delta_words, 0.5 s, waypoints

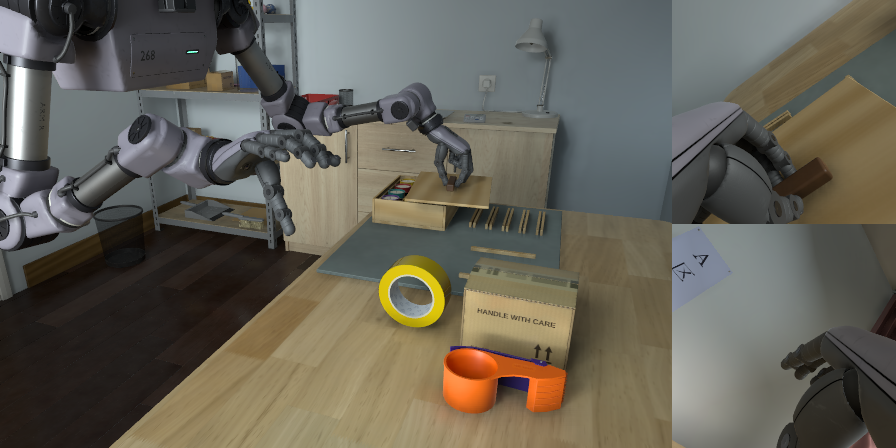R -41 200 654, 61 53 -59, 46 -84 -28, 96, tips 15 -12 123, 26 105 124, 5 106 125, -16 106 122, -40 102 103. L 284 369 1301, 0 100 0, -95 0 30, 12, tips 15 -33 124, 22 -60 125, 5 -60 125, -12 -42 56, -28 -39 51. Base. Camera 496, -1 35 94, 100 2 0

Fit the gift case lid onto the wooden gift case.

R right 0 tipaway 0 L near 1 tipaway 0 close 12t503474489i499514495m500513494r500500500l500500500 B500500570
